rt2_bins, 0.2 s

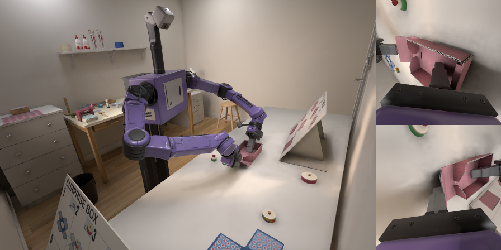R 504 -136 22, 14 56 -82, 20 79 58, 0. L 542 21 16, -9 -64 -76, 25 72 -64, 0. Camera 666 -903 552, -43 82 -37, 90 43 -9

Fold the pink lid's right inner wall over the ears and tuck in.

0 129 134 136 128 128 128 255 128 128 128 128 128 128 254
